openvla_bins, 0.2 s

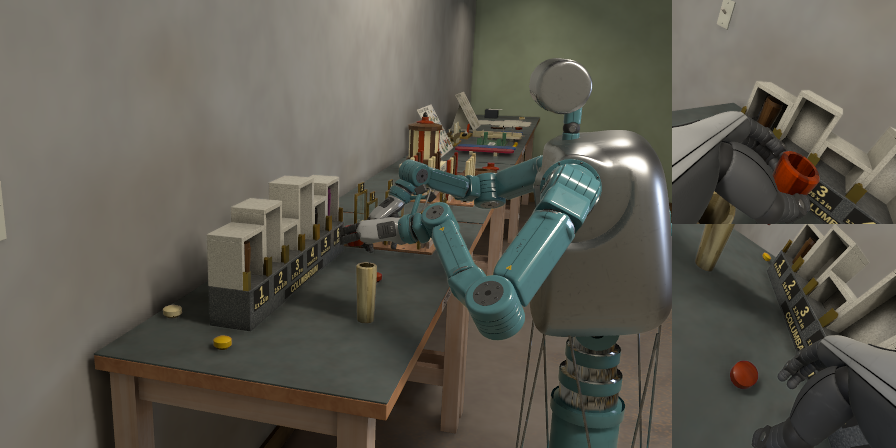R 126 61 1950, -3 97 24, -89 9 -45, 60, tips 15 9 124, 21 84 126, 4 85 125. L 45 25 1653, -43 16 89, 89 -10 45, 38, tips 15 -20 124, 21 -74 126, 4 -71 125. Base. Camera 612, 1 -97 -25

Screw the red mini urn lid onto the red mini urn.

125 133 122 133 101 118 160 128 128 128 128 128 128 128 128 128 121 127 116 128 121 126 61 128 128 128 128 128 128 128 128 128 128 128 128
